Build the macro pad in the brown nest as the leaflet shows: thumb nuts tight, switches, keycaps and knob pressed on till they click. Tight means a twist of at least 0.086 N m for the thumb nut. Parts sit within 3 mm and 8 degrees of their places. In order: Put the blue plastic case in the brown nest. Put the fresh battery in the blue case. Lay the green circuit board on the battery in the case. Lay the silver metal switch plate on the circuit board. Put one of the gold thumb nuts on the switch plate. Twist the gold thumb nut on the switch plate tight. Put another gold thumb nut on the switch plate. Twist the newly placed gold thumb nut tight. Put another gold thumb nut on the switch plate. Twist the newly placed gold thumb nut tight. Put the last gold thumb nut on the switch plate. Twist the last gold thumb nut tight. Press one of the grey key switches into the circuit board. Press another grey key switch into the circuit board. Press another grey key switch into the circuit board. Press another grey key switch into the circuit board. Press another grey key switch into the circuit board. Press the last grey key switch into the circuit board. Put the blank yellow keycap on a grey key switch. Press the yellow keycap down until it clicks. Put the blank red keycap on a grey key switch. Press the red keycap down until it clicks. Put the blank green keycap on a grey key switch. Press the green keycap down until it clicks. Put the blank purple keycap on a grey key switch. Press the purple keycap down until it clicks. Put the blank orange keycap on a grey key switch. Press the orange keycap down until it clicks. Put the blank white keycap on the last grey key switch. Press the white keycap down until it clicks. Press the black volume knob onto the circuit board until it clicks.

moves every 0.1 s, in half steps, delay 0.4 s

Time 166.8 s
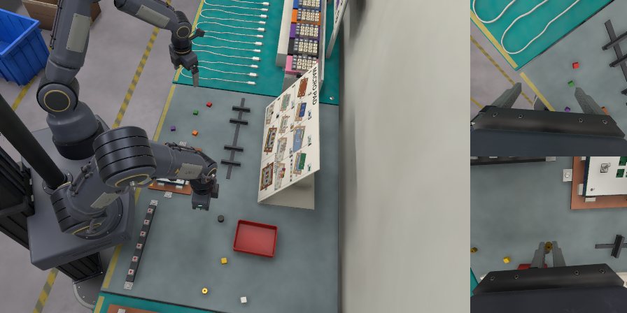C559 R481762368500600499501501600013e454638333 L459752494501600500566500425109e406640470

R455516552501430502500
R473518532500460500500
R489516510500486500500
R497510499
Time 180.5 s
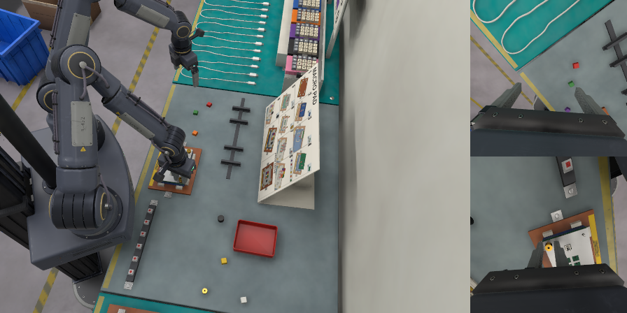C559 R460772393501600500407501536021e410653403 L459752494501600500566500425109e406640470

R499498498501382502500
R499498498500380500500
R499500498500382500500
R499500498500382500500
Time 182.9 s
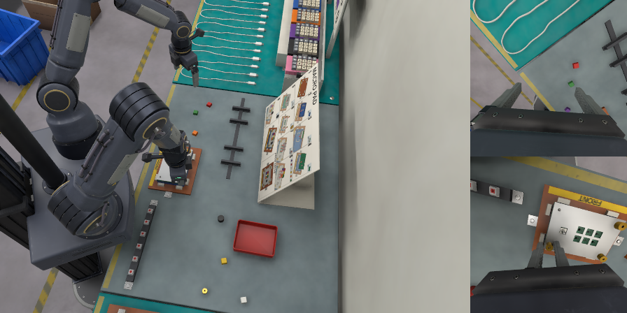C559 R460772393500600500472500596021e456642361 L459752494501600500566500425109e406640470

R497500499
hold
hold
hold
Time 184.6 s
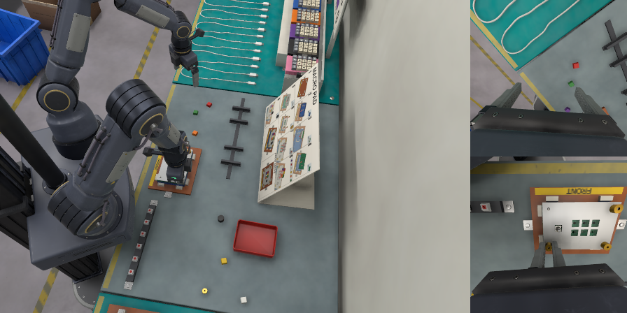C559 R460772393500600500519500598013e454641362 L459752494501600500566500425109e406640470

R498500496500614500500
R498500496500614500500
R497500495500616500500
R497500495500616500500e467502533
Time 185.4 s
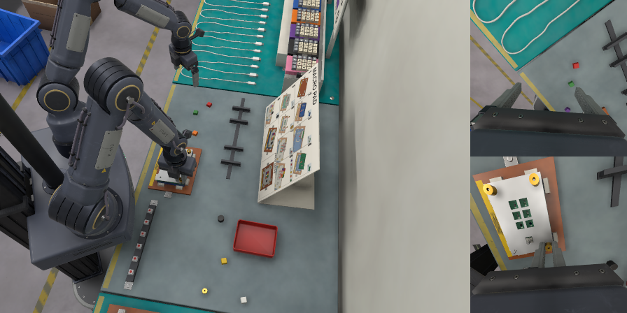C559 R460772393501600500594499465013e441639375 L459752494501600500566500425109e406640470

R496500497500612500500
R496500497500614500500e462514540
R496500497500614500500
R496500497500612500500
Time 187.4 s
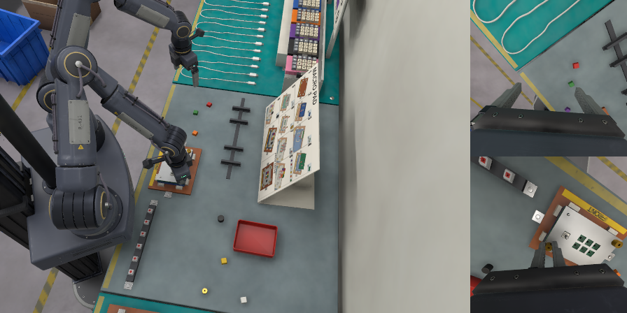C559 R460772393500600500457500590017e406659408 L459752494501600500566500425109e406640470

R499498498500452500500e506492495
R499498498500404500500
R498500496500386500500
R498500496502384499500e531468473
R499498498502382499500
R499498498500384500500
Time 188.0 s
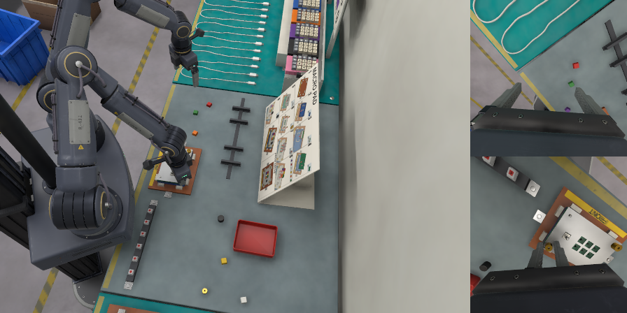C559 R460772393500600500445500583021e407658407 L459752494501600500566500425109e406640470

R499498498500386500500
R499498498500386500500
R499500498500382500500
R499500498500384500500e540482468
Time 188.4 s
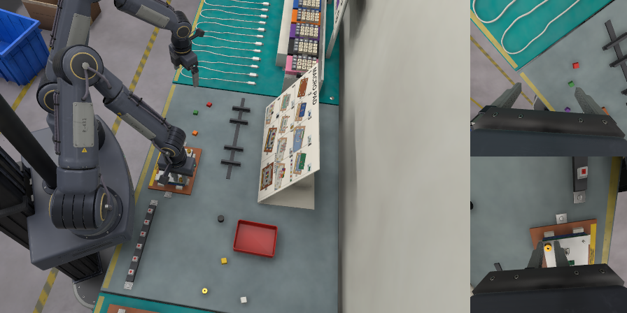C559 R460772393500600500401500511021e413651401 L459752494501600500566500425109e406641470

R501498497500384500500
R498498496500384500500
R499498498500384500500
R499500498500386500500
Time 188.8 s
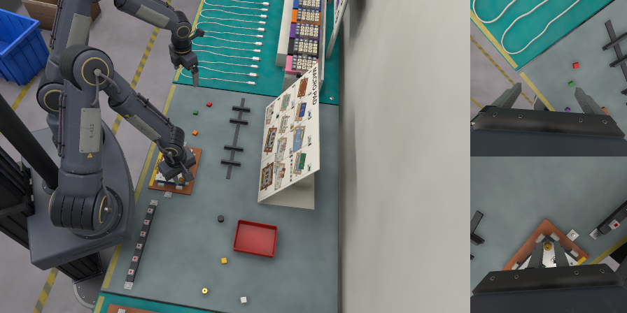C559 R460772393500600500427500431021e422645393 L459752494501600500566500425109e406641470

R499500498500386500500
R499498498500384500500
R499498498500384500500
R498500496500388500500
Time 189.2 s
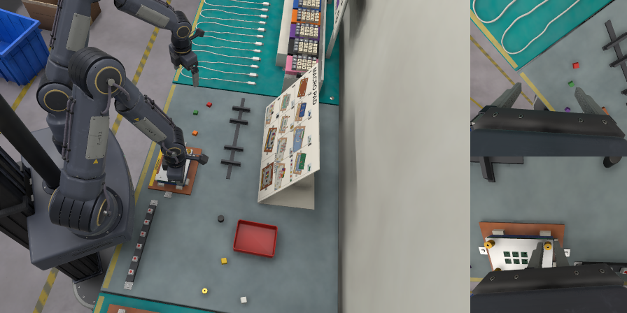C559 R460772393500600500507500400021e431641385 L459752494501600500566500425109e406640470

R499500498500386500500
R499498498500386500500e523500479
R499498498500384500500
R499498498499384498500
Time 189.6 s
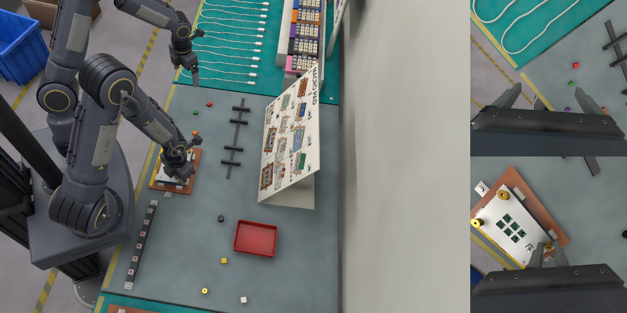C559 R460772393500600500581500441021e438639378 L459752494501600500566500425109e406640470

R499500498499386498500
R498500496500384500500
R499500498500388500500
R499498498500384500500
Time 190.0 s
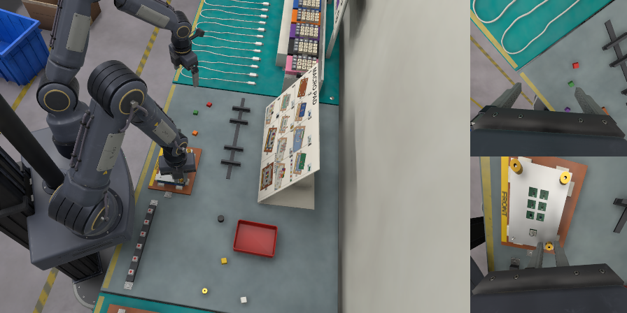C559 R460772393500600500597500524021e444639373 L459752494501600500566500425109e406640470

R497498499500386500500
R499500498500386500500e531512468
R499500498500384500500
R499498498500384500500
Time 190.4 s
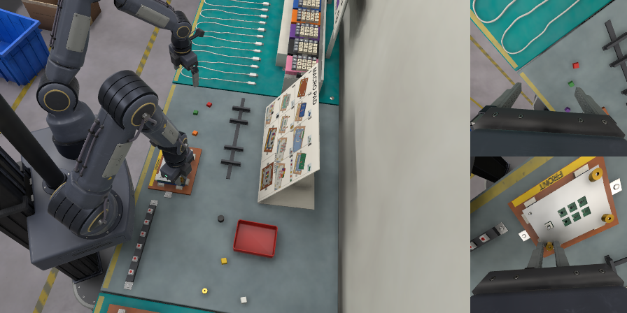C559 R460772393500600500544500590021e450640366 L459752494501600500566500425109e406640470

R499498498500386500500e532514470
R499500498500392500479
R499500498500434500500
R497500499500478500500
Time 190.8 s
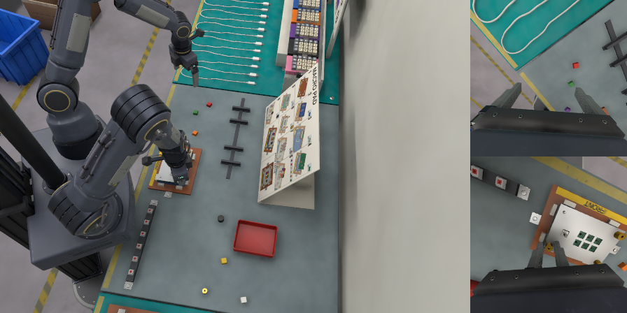C559 R460772393501600500459500591021e457643359 L459752494501600500566500425109e406641470

hold
hold
hold
R499498498500548500500
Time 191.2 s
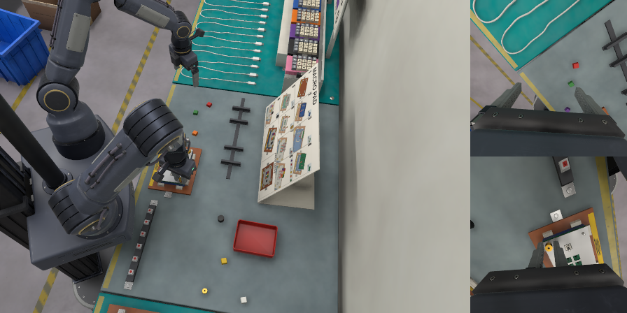C559 R460772393501600500409501542014e463645354 L459752494501600500566500425109e406640470

R499498498500596500500
R499498498502612499500e469484532
R499498498502610499500
R499498498500614500500
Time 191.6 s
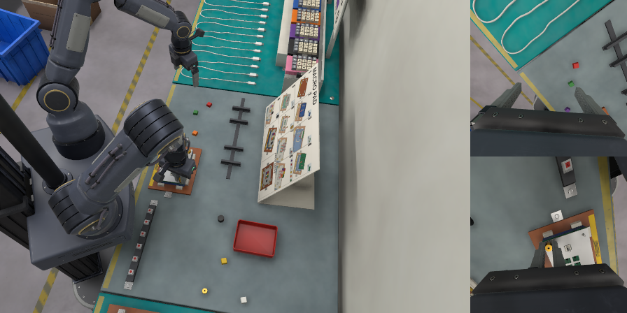C559 R460772393501600500411501545013e463645354 L459752494501600500566500425109e406640470

R499500498500612500500
R499500498500614500500
R499498498500614500500e465492536
R499498498499612498500
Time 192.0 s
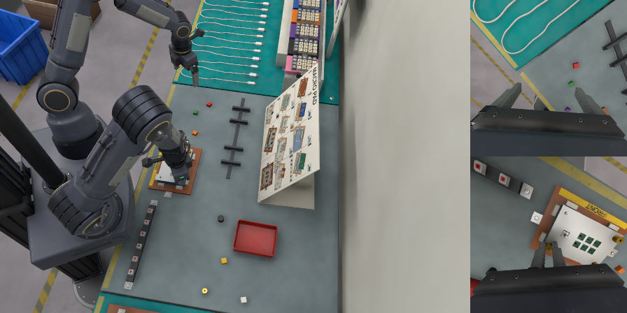C559 R460772393500600500473500596013e457642360 L459752494501600500566500425109e406640470

R500498496499612498500
R500500496500614500500
R498500496500614500500
R498500496500614500500
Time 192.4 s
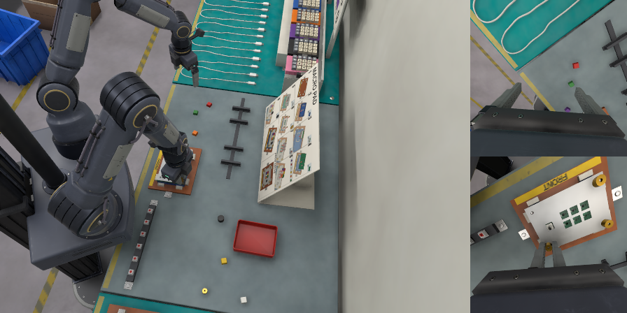C559 R460772393500600500556500583013e451640366 L459752494501600500566500425109e406640470

R497498495500614500500
R497498495500614500500
R497500495498612501500
R497500495499612503500
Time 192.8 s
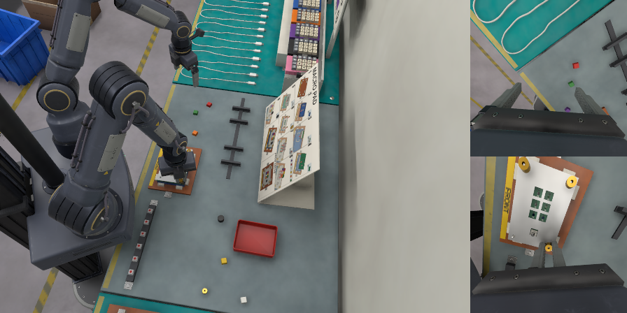C559 R460772393501600500597499523013e444639373 L459752494501600500566500425109e406640470

R495500496500612500500e467508533
R495500496500614500500
R495500496500612500500
R498500496501614502500e464514539
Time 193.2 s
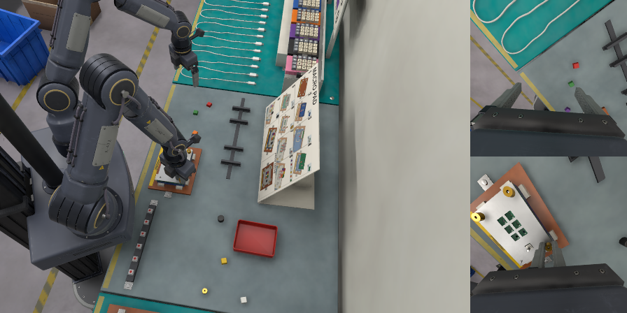C559 R460772393501600500574499433013e438639378 L459752494501600500566500425109e406640470

R496500497501614502500
R496500497500612500500
R496500497500606500500
R497500499500586500500
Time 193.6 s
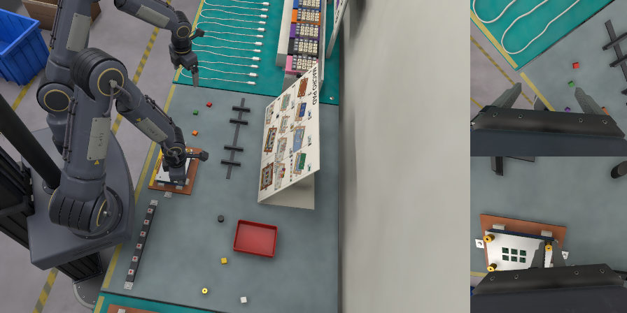C559 R460772393501600500497500400013e431641385 L459752494501600500566500425109e406640470

R497500499500566500500
R497500499500558500500
R499500498500554500500
R499500498500538500500
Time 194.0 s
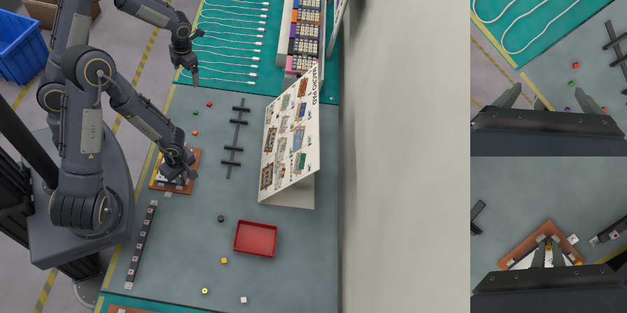C559 R460772393500600500425500434013e423645393 L459752494501600500566500425109e406640470

R499498498500526500500
R499498498500520500500
R499500498500518500500
R499500498500518500500
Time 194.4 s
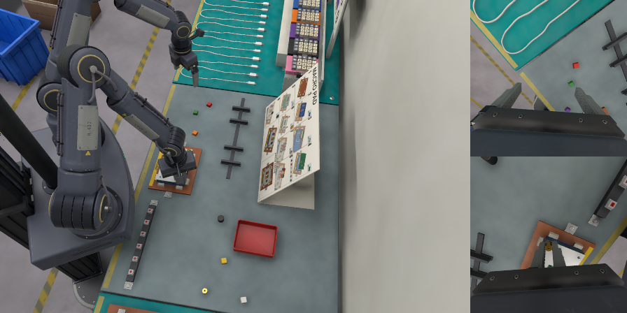C559 R460772393500600500405500470013e418648397 L459752494501600500566500425109e406640470

R499498498502518499500e489508510
R499498498502520499500
R499500498500500500500
hold
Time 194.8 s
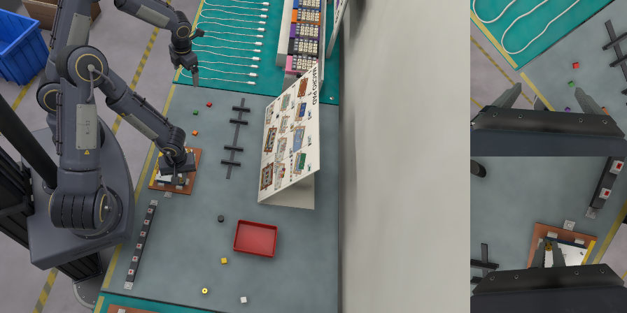C559 R460772393500600500401500483013e416649399 L459752494501600500566500425109e406640470

hold
hold
hold
R499498498500512500500
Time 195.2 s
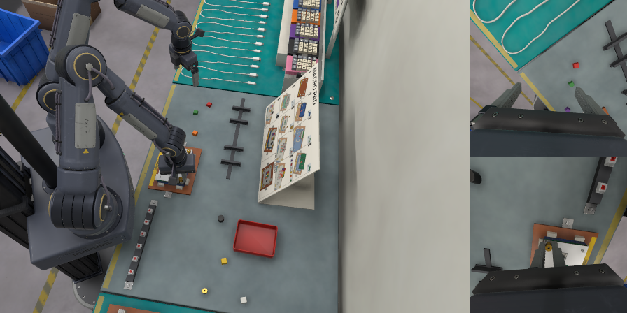C559 R460772393500600500400500490013e415650400 L459752494501600500566500425109e406640470

R499498498500524500500
R499498498500518500500
hold
hold
R499500498502502499510
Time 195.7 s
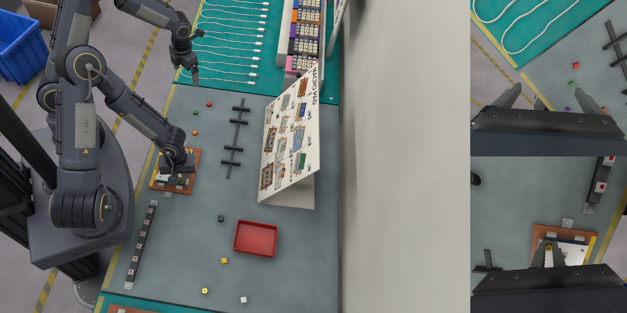C559 R460772393500600500400500496013e415650400 L459752494501600500566500425109e406640470

R499500498502502499508
hold
hold
hold
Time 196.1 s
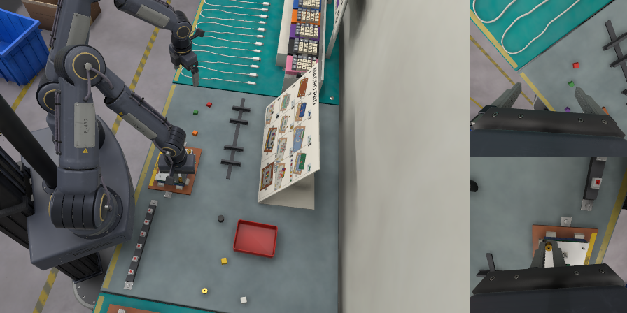C559 R460772393500600500400500501013e414651401 L459752494501600500566500425109e406640470

hold
hold
hold
R499468498
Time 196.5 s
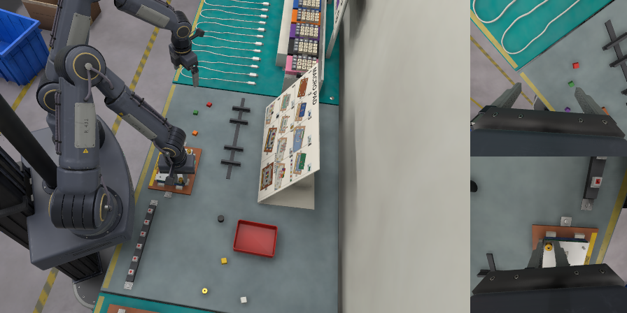C559 R460772393500600500400500502021e414650401 L459752494501600500566500425109e406640470

R499438498
R498436496
R498454496
R499474498
R499490498
hold
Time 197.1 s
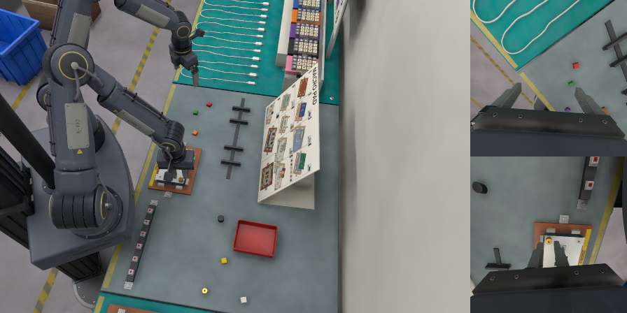C559 R460764393500600501400500502021e409647398 L459752494501600500566500425109e406640470

hold
B500502497
B500508487
B499516473
B499524459
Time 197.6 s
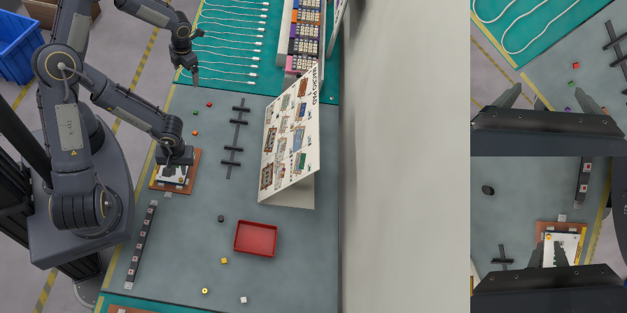C559 R460759393500600501400500502021e405644395 L459752494501600500566500425109e406640470

B499531447
B500536438
B500539432
B500541428
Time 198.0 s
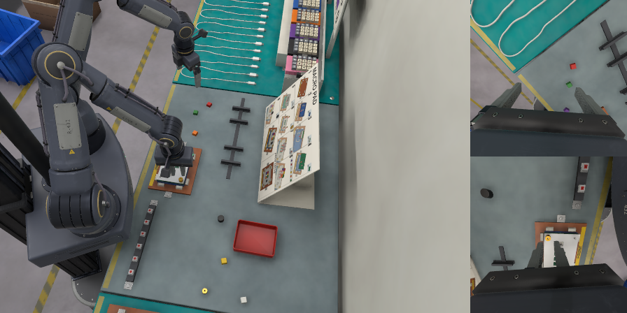C559 R459759392500600501400500506021e404644397 L463752493501600500563500422109e408640471

B500542427
B500541430
B499538435
B499533444
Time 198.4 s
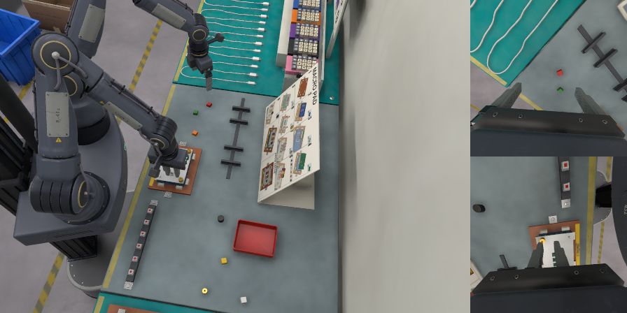C559 R455759391500600500403500524021e402644405 L476752490501600500548500412109e419640478

B499526456
B499519467
B500511481
hold
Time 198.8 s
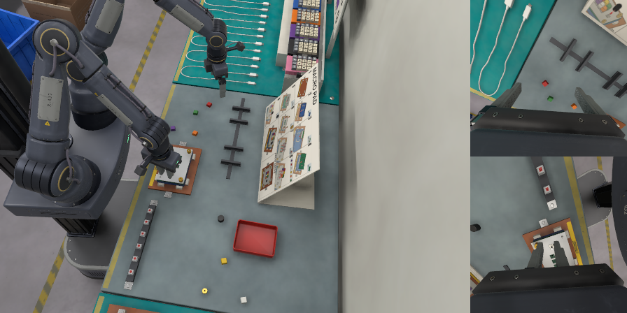C559 R449759391500600500410500544021e400644416 L491752483500600500528500404109e433640484

hold
hold
hold
hold
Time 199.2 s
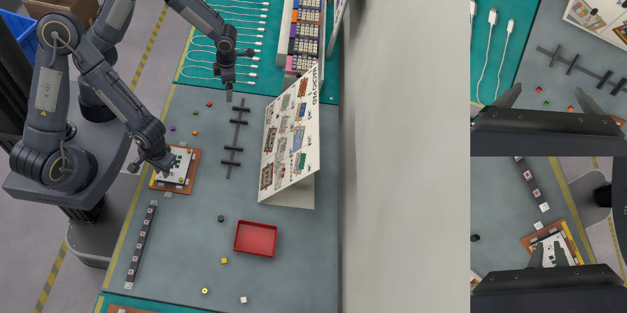C559 R447759392500600500415500553021e401644421 L498752479500600500518500402109e440640485

hold
hold
R511500465500480500509
R525500431500460500500
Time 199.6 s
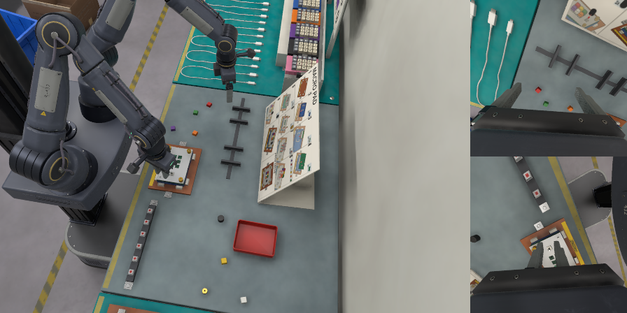C559 R447759392500600500415500553021e401644421 L498752479500600500518500402109e440640485

R532502409500450500500
R535502401500442500500
R537502398500440500500
R537502398499440498500
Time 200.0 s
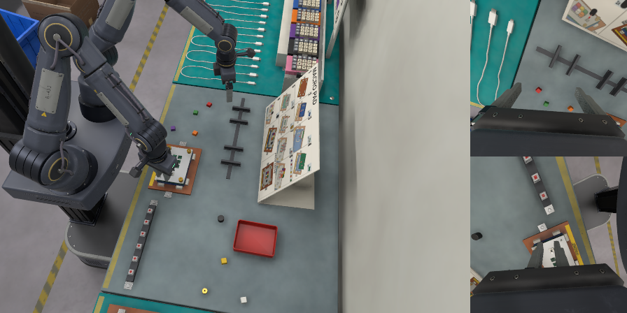C559 R449759387500600500410500544021e403644419 L498752479501600500518499402109e440640485

R539502397499438498500
R537500398500438500500e544510415
R537500398500440500500e539516419
R537502398499440498500
